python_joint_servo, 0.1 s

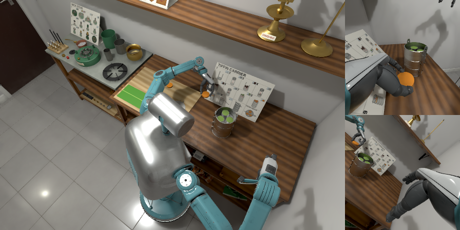R joints 116 87 -50 113 113 -88 7, 381 -360 418, 23 13 -97, 84 48 26, 96, tips 15 -12 123, 21 106 124, 4 106 125. L joints 77 55 -52 74 122 -87 -17, 506 272 185, -47 -42 -77, -67 75 0, 30, tips 15 -16 124, 16 -77 125, 6 -44 63. Torso joints 252. Base. Camera -64 -475 1296, 21 52 -83, 90 -44 -5
right.servo_j([2.028, 1.523, -0.871, 1.973, 1.964, -1.533, 0.119])
right.gripper.move(0.096)
right.move_thumb(0.015, -0.012, 0.123)
right.move_index(0.021, 0.106, 0.124)
right.move_middle(0.004, 0.106, 0.125)
left.servo_j([1.337, 0.959, -0.908, 1.298, 2.123, -1.526, -0.290])
left.gripper.move(0.030)
left.move_thumb(0.015, -0.016, 0.124)
left.move_index(0.016, -0.077, 0.125)
left.move_middle(0.006, -0.044, 0.063)
torso.move(0.252)
base.move(0.000, 0.000, 0.000)

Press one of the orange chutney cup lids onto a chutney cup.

right.servo_j([2.029, 1.523, -0.870, 1.972, 1.966, -1.534, 0.120])
left.servo_j([1.459, 0.797, -0.942, 1.202, 2.111, -1.634, -0.288])
left.gripper.move(0.015)
left.move_thumb(0.016, -0.031, 0.122)
left.move_index(0.017, -0.062, 0.123)
